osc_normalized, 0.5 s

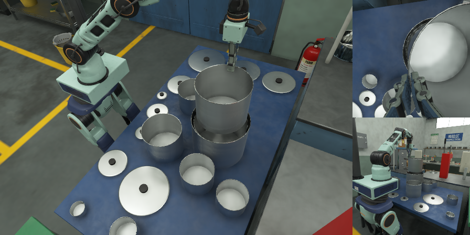R 639 174 405, 1 -3 -100, 12 -99 3, 3. Base. Camera 866 -507 971, -39 51 -77, 85 51 -9

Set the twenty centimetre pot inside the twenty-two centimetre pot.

[0.006, -0.010, -0.447, -0.022, 0.033, 0.001, 1.00, 0.000, 0.000, 0.000]
